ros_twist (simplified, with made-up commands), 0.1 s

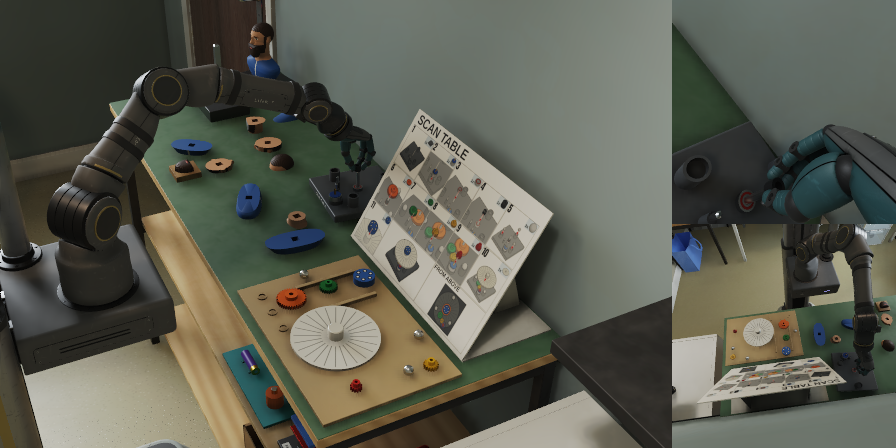R 659 111 82, 3 -1 -100, 99 12 3, 8, tips 13 29 104, 20 49 105, 5 50 105. Base. Camera -102 -1350 1037, 36 75 -56, 90 -44 0

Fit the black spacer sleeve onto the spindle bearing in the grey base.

twist: {linear: {x: 0.001, y: 0.000, z: -0.013}, angular: {x: -0.01, y: 0.00, z: 0.59}}
gripper: {position: 0.000}
thumb: {thumb_x: 0.000, thumb_y: 0.000, thumb_z: 0.000}
index: {index_x: 0.000, index_y: 0.000, index_z: 0.000}
middle: {middle_x: 0.000, middle_y: 0.000, middle_z: 0.000}
cmd_vel: {linear: {x: 0.000, y: 0.000}, angular: {z: 0.00}}
